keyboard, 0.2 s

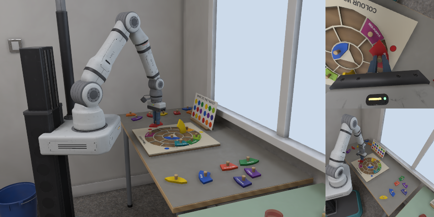R -46 504 1567, -1 100 0, -67 0 74, 13. Base. Camera 575, -1 26 97, 100 2 0

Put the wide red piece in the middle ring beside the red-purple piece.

> d20 f12 s22 e3 x13
